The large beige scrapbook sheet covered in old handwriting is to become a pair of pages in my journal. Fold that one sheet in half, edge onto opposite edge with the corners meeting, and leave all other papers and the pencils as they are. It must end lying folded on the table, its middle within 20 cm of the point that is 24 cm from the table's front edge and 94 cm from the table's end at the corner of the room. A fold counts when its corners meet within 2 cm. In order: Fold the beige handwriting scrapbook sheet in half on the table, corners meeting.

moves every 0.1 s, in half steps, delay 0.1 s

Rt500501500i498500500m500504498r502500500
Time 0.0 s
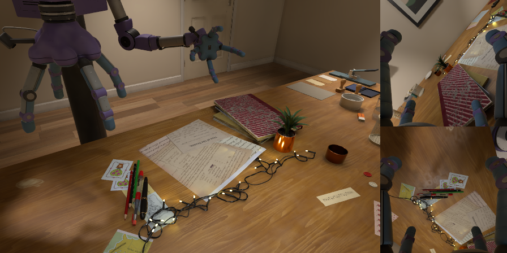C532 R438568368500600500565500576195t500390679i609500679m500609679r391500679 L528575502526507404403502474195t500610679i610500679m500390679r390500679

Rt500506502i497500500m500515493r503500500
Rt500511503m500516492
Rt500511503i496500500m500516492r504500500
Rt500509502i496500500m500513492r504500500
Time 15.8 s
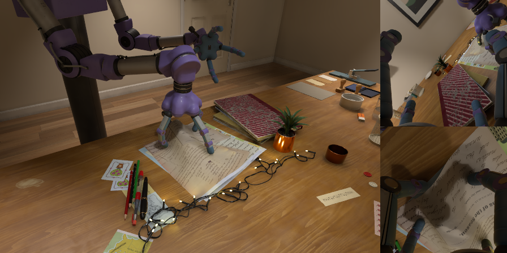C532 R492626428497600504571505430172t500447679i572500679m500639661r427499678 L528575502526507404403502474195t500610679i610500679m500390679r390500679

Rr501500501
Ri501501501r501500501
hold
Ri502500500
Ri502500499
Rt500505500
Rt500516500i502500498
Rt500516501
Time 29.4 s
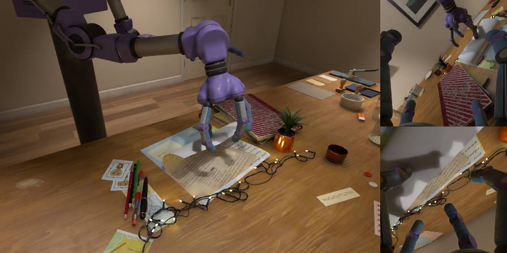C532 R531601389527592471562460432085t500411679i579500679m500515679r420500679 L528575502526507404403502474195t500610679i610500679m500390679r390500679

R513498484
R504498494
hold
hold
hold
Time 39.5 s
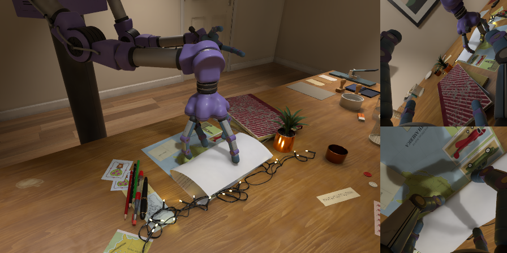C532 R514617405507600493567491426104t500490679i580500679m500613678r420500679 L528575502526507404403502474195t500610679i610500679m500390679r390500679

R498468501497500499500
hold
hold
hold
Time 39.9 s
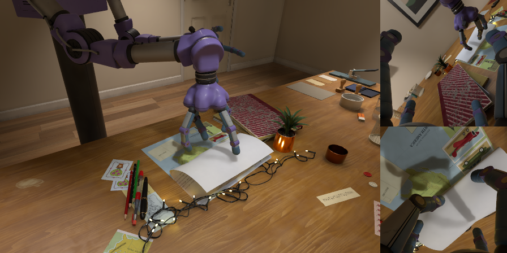C532 R514613405507599492567489426104t500490679i580500679m500613678r420500679 L528575502526507404403502474195t500610679i610500679m500390679r390500679

hold
hold
hold
hold
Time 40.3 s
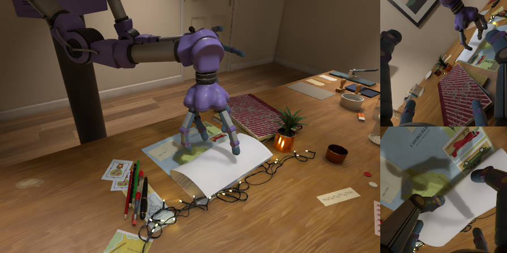C532 R514613405507599492567489426104t500490679i580500679m500613678r420500679 L528575502526507404403502474195t500610679i610500679m500390679r390500679

hold
hold
hold
hold
R518502508503500503500
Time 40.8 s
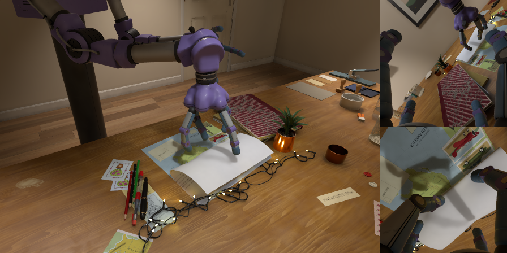C532 R514613405507599492567489426104t500490679i580500679m500613678r420500679 L528575502526507404403502474195t500610679i610500679m500390679r390500679

R534506517506500504500
R542516524507500506500
R536530527507500506500
R524544523
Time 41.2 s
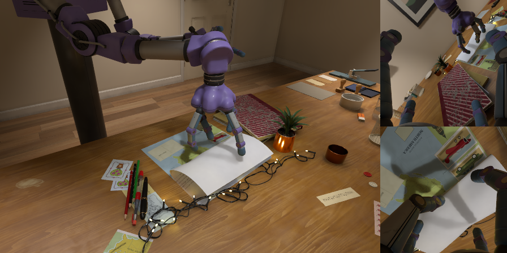C532 R521616409503600496567495426104t500490679i580500679m500613678r420500679 L528575502526507404403502474195t500610679i610500679m500390679r390500679

R508556516
R500552511
R502538506
R501522502
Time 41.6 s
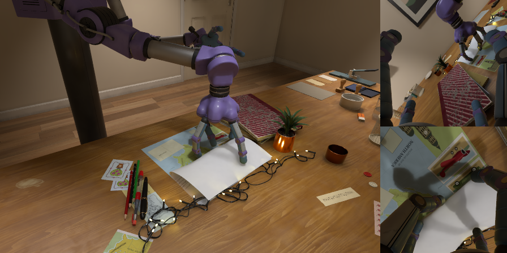C532 R522625412502600497567497426104t500490679i580500679m500613678r420500679 L528575502526507404403502474195t500610679i610500679m500390679r390500679

R498510501
R497494499
R496474500
R491454495
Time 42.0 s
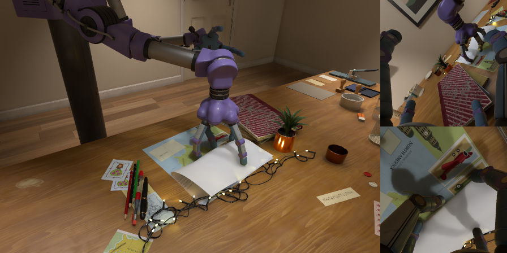C532 R523626413502600497567496426103t500490678i580500679m500613678r420499679 L528575502526507404403502474195t500610679i610500679m500390679r390500679

R486448486
R473466470
R462486457501500502500
R454498449
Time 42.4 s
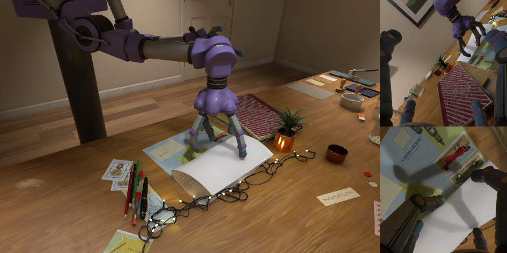C532 R520617410503600497567496426104t500490679i580500679m500613678r420500679 L528575502526507404403502474195t500610679i610500679m500390679r390500679

R454500449
R452504454
R454508460
R465528477
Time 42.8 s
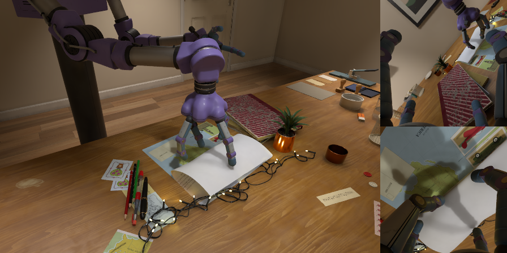C532 R509617398503600497567496426104t500490679i580500679m500613678r420500679 L528575502526507404403502474195t500610679i610500679m500390679r390500679

R479550491
R489554500
R494538500
R496522500
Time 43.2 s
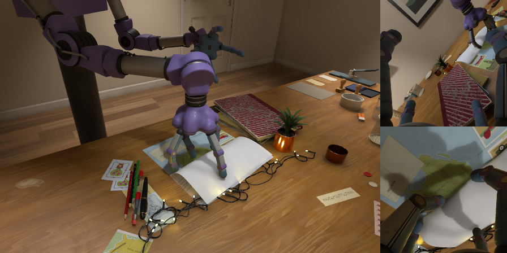C532 R504626396503600498567497426104t500490679i580499679m500613678r420500679 L528575502526507404403502474195t500610679i610500679m500390679r390500679

hold
hold
hold
R496498501500500500500
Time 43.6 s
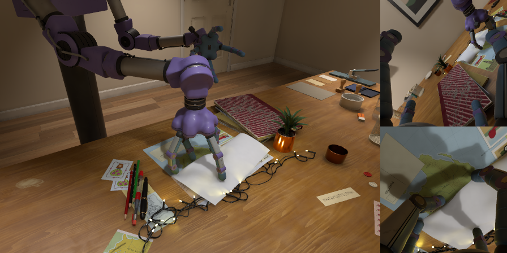C532 R504626396503600497567496426103t500490678i580499679m500613678r421501679 L528575502526507404403502474195t500610679i610500679m500390679r390500679

R496484501497500499500
R497464503496500495500
R497450503496500495500
R496446501494500496500
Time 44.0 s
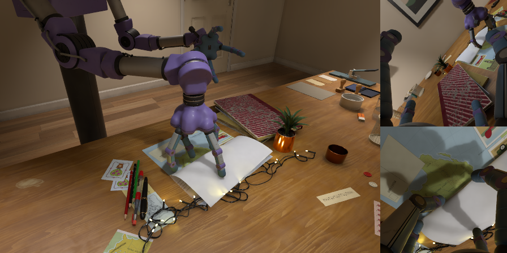C532 R504621396505600495567493426104t500490679i580500679m500613678r420500679 L528575502526507404403502474195t500610679i610500679m500390679r390500679

R499450503495500498500
R499468503497500499500
hold
hold
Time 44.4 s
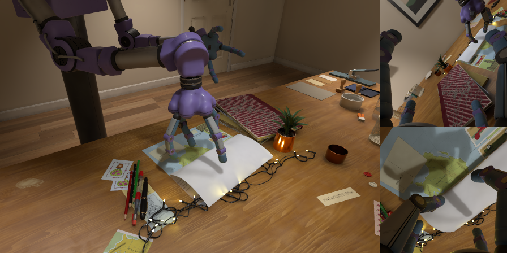C532 R503612397507599492567489426104t500490679i580500679m500613678r420500679 L528575502526507404403502474195t500610679i610500679m500390679r390500679

hold
Ri512500500r488500500
Ri507500501r493500501
Ri507500501r493500501
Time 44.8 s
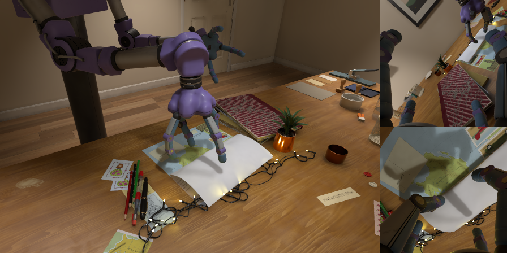C532 R503613397507599492567490426104t500490679i587500679m500613678r413500679 L528575502526507404403502474195t500610679i610500679m500390679r390500679

Ri505500501r495500501
Ri506500501r494500501
Ri506500500r494500500
Ri506500500r494500500
Ri507500500r493500500
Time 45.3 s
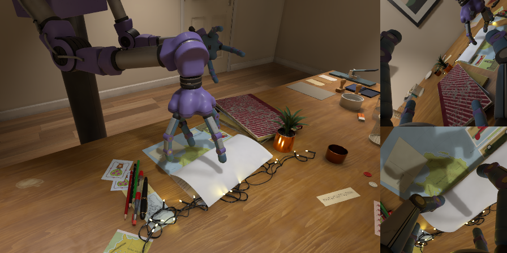C532 R503613397507599492567490426104t500490679i594500680m500613678r406500680 L528575502526507404403502474195t500610679i610500679m500390679r390500679

Ri506500500r494500500
Ri506500500r494500500
Ri506500499r493500499
Ri507500499r493500499
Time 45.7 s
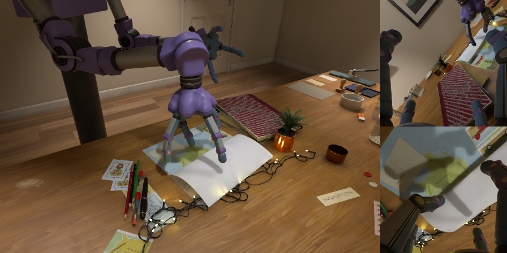C532 R503613397507599492567490426104t500490679i602500680m500613678r398500680 L528575502526507404403502474195t500610679i610500679m500390679r390500679

R504500500i506500499r494500499
R517500500
R530502501
R542504503503500501500
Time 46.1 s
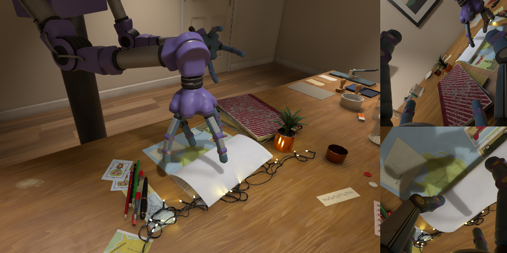C532 R506613397507599492567490426103t500490679i610500679m500613678r390500679 L528575502526507404403502474195t500610679i610500679m500390679r390500679

R547510505
R547518510503500501500
R538526515503500501500
R526528516
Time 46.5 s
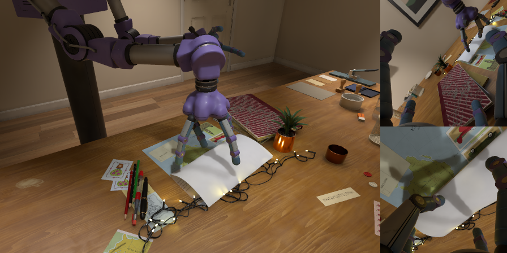C532 R515616398505600495567493426103t500490679i610500679m500613678r390500679 L528575502526507404403502474195t500610679i610500679m500390679r390500679

R511526513
R500520511500500500500
R494516511
R491512510
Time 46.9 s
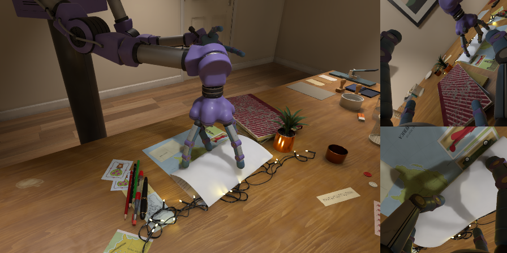C532 R517620401504600495567494426103t500490679i610500679m500613678r390500679 L528575502526507404403502474195t500610679i610500679m500390679r390500679

R491512510501500502500
R493514509
R492516507
R494516507503500501500
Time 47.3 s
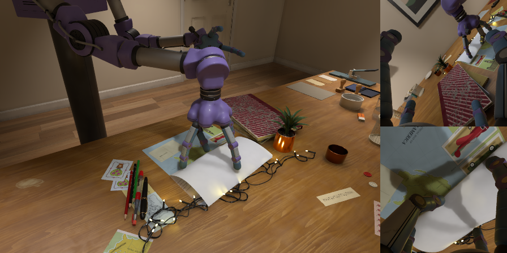C532 R516623403504600496567494426103t500490679i610500679m500613678r390500679 L528575502526507404403502474195t500610679i610500679m500390679r390500679

R496514506
R496516506
R495518504501500502500
R497514503
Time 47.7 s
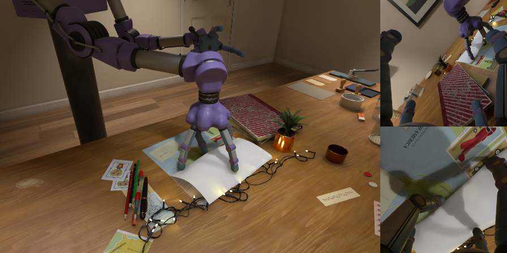C532 R514626404503600497567495426104t500490679i610500679m500614678r389500679 L528575502526507404403502474195t500610679i610500679m500390679r390500679

Rt500499501
hold
R498510501
hold
R498506501t500498502
R496486501499500498500
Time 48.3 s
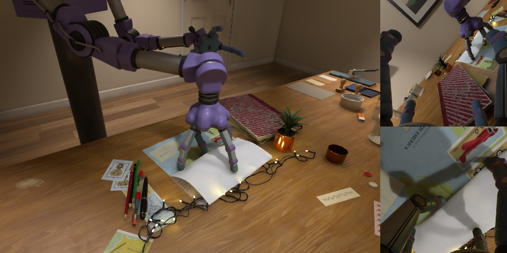C532 R514626405502600497567496426103t500491678i610501679m500614678r389500679 L528575502526507404403502474195t500610679i610500679m500390679r390500679

R497460503496500495500t500498501
R495430504490500491500
R493416509487500490500
R485416517485500489500t500501500
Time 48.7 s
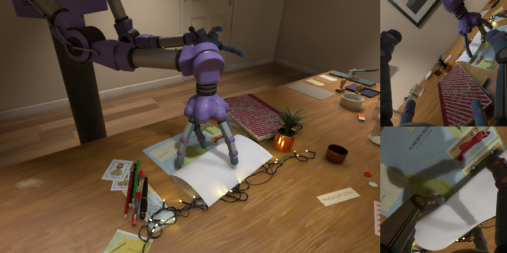C532 R513616405508599492567489426104t500490679i610500679m500614678r390500679 L528575502526507404403502474195t500610679i610500679m500390679r390500679

R479422523482500486500
R472426532481500484500
R463426542480500482500
R456428552478500483500
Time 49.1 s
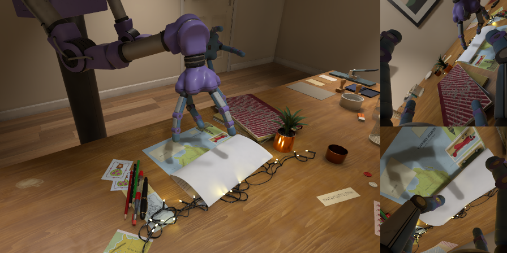C532 R509599411520596479564471429103t500491679i610500679m500614678r390500679 L528575502526507404403502474195t500610679i610500679m500390679r390500679

R450436558478500483500
R457450549484502487500
R475476525491502495500
hold
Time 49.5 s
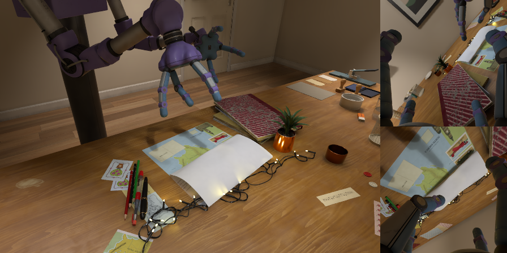C532 R500587420531589467560455433103t500491679i610500679m500613678r390500679 L528575502526507404403502474195t500610679i610500679m500390679r390500679

R502500499
hold
Rt500488501m500496501
hold
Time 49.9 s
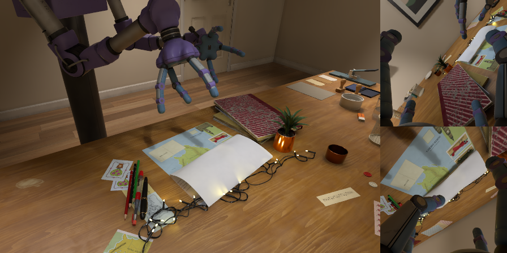C532 R499586421530589466560455434103t500490679i610500679m500613678r390500679 L528575502526507404403502474195t500610679i610500679m500390679r390500679

Rt500490499
Rt500470508
Rt500470508
Rt500470506
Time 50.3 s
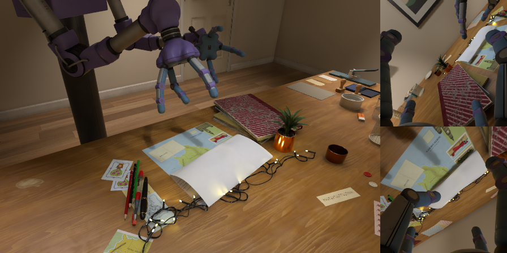C532 R499586421530589466560455434116t500474682i610500679m500610679r390500679 L528575502526507404403502474195t500610679i610500679m500390679r390500679

Rt500469502
Rt500468500
Rt500469498
Rt500469494
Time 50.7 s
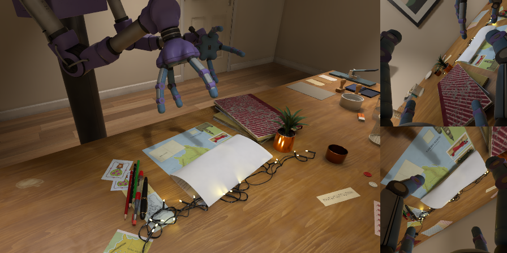C532 R499586421530589466560455434165t500425688i610500679m500610679r390500679 L528575502526507404403502474195t500610679i610500679m500390679r390500679

Rt500471492
Rt500478493
Rt500489496
hold
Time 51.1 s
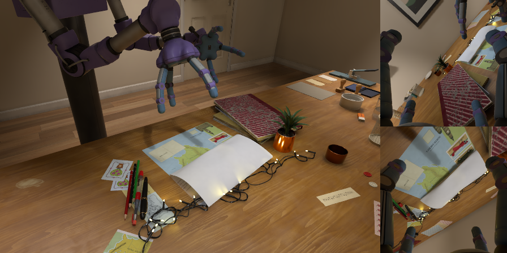C532 R499586421530589466560455434195t500392680i610500679m500610679r390500679 L528575502526507404403502474195t500610679i610500679m500390679r390500679

hold
hold
hold
hold
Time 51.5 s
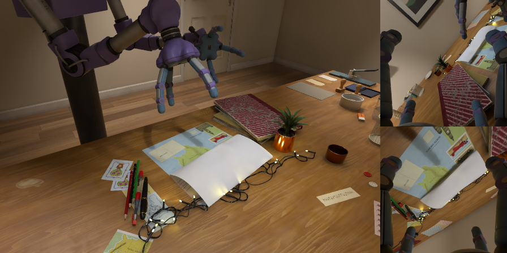C532 R499586421530589466560455434195t500390679i610500679m500610679r390500679 L528575502526507404403502474195t500610679i610500679m500390679r390500679

hold
hold
hold
hold
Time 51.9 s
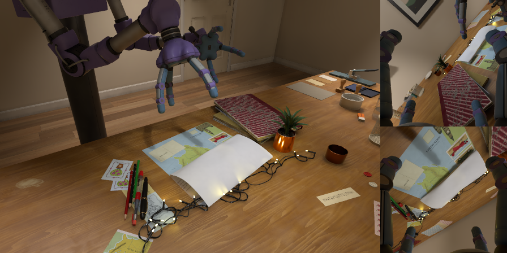C532 R499586421530589466560455434195t500390679i610500679m500610679r390500679 L528575502526507404403502474195t500610679i610500679m500390679r390500679

done
